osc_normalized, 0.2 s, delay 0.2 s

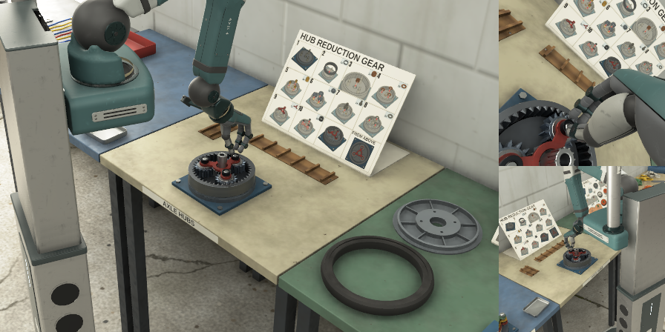R 415 116 101, 0 0 -100, 96 27 0, 7, tips 15 36 125, 24 58 125, 7 58 125. Base. Camera -263 -1368 1084, 37 76 -54, 91 -42 3

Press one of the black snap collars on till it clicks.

[-0.001, 0.001, -0.046, 0.000, 0.000, 0.000, 0.85, 0.000, 0.000, 0.000, 0.000, 0.000, 0.000, 0.000, 0.000, 0.000, 0.000, 0.000, 0.000]
